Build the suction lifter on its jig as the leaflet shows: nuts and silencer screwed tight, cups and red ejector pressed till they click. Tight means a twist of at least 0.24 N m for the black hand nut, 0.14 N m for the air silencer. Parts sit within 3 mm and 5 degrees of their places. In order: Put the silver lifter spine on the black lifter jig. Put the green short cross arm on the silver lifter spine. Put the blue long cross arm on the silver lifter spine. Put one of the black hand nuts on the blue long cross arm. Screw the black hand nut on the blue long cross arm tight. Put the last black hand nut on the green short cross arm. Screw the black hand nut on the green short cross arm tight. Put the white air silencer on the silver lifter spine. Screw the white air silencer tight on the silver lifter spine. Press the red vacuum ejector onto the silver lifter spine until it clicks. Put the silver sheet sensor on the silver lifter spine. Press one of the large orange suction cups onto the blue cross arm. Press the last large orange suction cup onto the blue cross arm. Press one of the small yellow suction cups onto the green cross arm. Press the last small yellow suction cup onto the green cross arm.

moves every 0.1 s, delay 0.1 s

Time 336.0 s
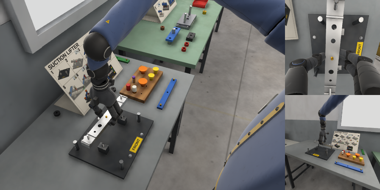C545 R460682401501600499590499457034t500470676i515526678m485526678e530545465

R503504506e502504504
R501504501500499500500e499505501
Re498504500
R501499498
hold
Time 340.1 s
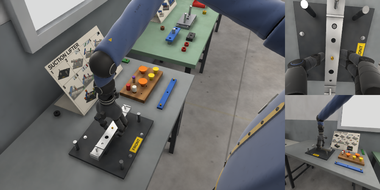C545 R465695394501600500592499460042t500466676i515530678m485530678e526553463

hold
hold
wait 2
R501492499
R501483500500501500500
R501473506500502500500
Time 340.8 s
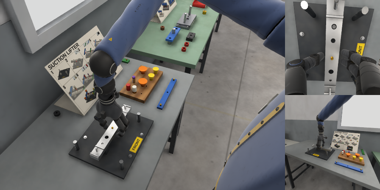C545 R465694395501600500592499460050t500463676i515535678m485535678e526553464

R503467514500503500500t500503501i500496500m500496500e516478507
R505467527500506500500t500502500i500497500m500498500
R507472541500508499500t500510498i500491498m500491498
R510483552500510499500t500503500i500498500m500498500
R511493558501512500500t500509498i500493499m500493499
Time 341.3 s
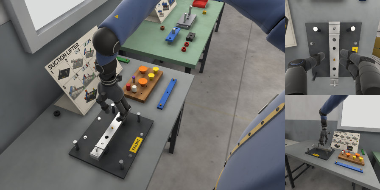C545 R467679407501600500588499452042t500467676i515531678m485532678e538542471

R511498560501513500500t500497501i500502501m500502501e535502527
R511499560501514499500e533500523
R511498560501515499500e533505523
R511498560501516500500i500502500e533507522
R511499560501516500500e531506519
